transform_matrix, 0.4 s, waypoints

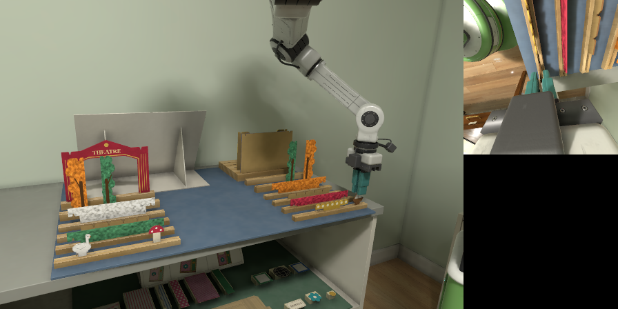R 260 -356 69, 1 0 -100, 89 -46 0, 12. Base. Camera -15 637 427, 59 -76 -26, -78 -62 3
matrix: 0.463 0.887 0.005 0.260 0.887 -0.463 0.002 -0.356 0.004 0.004 -1.000 0.069; gripper: 0.012
base: 0.000 0.000 0.000

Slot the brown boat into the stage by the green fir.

matrix: 0.461 0.887 0.005 0.260 0.887 -0.461 0.001 -0.357 0.003 0.004 -1.000 0.068; gripper: 0.000
